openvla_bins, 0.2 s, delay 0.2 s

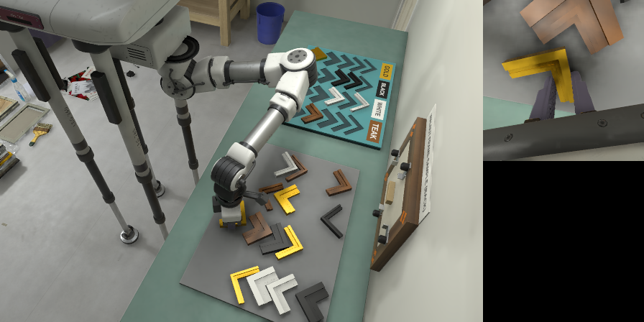R -29 167 977, 0 62 79, 11 78 -61, 22. Base. Camera 896, 0 -62 -79

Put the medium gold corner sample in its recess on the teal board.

135 112 124 128 128 128 28 128 128 128
